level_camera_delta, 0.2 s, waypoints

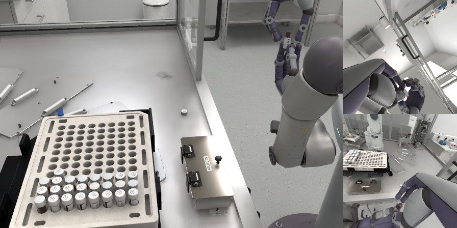R 280 334 816, 1 93 -38, -92 16 37, 33, tips 16 26 136, 25 75 138, 5 75 138, -14 74 134. L 284 366 806, -9 -94 33, 8 -33 -94, 0, tips 14 -44 135, 24 -65 139, 5 -52 135, -12 -55 134. Camera 617, 0 57 82, 100 0 0

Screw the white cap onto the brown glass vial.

R500499501500500500499t500500500i500500500m500500500r500502500 L500500500500500500501t508473488i498527488m500502500r500500500
